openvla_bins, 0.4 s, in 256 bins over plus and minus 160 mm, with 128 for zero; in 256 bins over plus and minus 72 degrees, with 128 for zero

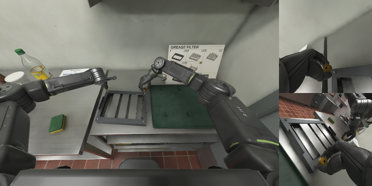R 37 -29 651, 0 63 78, -97 19 -15, 19, tips 13 22 104, 20 54 106, 5 54 105, -9 36 47, -18 35 43. L -238 -44 664, 0 63 77, 43 70 -57, 19, tips 12 -23 105, 20 -55 105, 5 -55 105, -8 -36 47, -18 -36 43. Base. Head 0 50. Camera 573, 0 -63 -77

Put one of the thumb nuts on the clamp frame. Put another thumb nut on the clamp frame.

130 135 137 128 128 128 13 128 128 128 128 128 128 128 128 128 128 128 128 128 128 128 129 136 135 128 128 128 13 128 128 128 128 128 128 128 128 128 128 128 128 128 128 128 128 128 128 128 128
